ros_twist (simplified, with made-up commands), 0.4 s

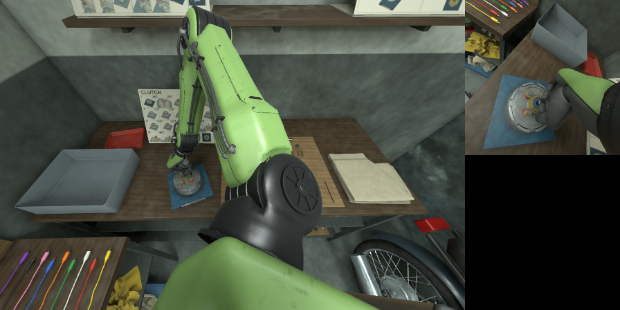R 418 -311 111, -22 -8 -97, 91 33 -23, 4, tips 18 33 107, 18 58 109, 7 45 63, -10 43 56. Base. Head -66 52. Camera 81 -69 701, 25 -56 -79, -91 -41 0

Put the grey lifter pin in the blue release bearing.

twist: {linear: {x: 0.001, y: 0.000, z: -0.005}, angular: {x: 0.00, y: 0.00, z: 0.00}}
gripper: {position: 0.000}
thumb: {thumb_x: 0.000, thumb_y: 0.000, thumb_z: 0.000}
index: {index_x: 0.000, index_y: 0.000, index_z: 0.000}
middle: {middle_x: 0.000, middle_y: 0.000, middle_z: 0.000}
ring: {ring_x: 0.000, ring_y: 0.000, ring_z: 0.000}
cmd_vel: {linear: {x: 0.000, y: 0.000}, angular: {z: 0.000}}
head: {pan: 0.00, tilt: 0.00}
